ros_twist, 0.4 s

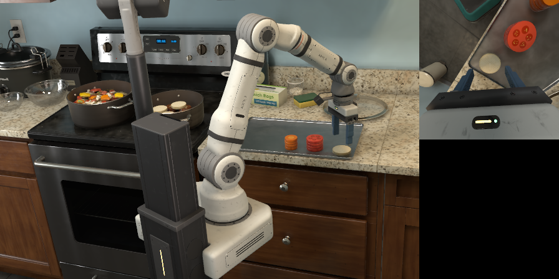R 513 -130 66, -1 1 -100, 44 90 0, 72. Base. Camera -996 -1084 923, 62 66 -43, 69 -71 -10

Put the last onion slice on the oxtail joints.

twist: {linear: {x: -0.002, y: 0.011, z: -0.086}, angular: {x: -0.01, y: 0.02, z: 0.00}}
gripper: {position: 0.072}
cmd_vel: {linear: {x: 0.000, y: 0.000}, angular: {z: 0.000}}
